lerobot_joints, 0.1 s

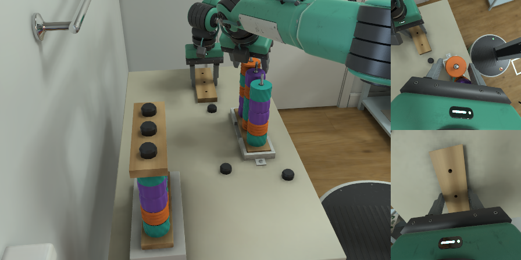R joints 95 31 -113 83 -83 71 -46, 666 -185 16, 0 0 -100, 99 11 0, 58. L joints 106 29 -108 98 129 -59 122, 547 6 171, -21 -48 -85, -92 40 0, 64. Torso joints 527. Base. Camera 645 881 616, 4 -80 -59, -100 -4 -2
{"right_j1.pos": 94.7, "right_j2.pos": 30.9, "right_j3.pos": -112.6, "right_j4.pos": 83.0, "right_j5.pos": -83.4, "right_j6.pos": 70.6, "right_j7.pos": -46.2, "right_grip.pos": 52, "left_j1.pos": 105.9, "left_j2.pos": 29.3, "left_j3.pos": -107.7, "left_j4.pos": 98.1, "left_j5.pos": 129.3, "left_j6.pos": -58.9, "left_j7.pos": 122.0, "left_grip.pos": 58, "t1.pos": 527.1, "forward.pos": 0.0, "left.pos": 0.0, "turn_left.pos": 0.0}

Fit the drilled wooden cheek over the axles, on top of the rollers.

{"right_j1.pos": 94.7, "right_j2.pos": 30.9, "right_j3.pos": -112.5, "right_j4.pos": 82.9, "right_j5.pos": -83.3, "right_j6.pos": 70.6, "right_j7.pos": -46.2, "right_grip.pos": 43, "left_j1.pos": 106.4, "left_j2.pos": 29.3, "left_j3.pos": -107.2, "left_j4.pos": 98.1, "left_j5.pos": 129.7, "left_j6.pos": -59.6, "left_j7.pos": 122.2, "left_grip.pos": 58, "t1.pos": 527.2, "forward.pos": -0.1, "left.pos": 0.0, "turn_left.pos": 0.0}
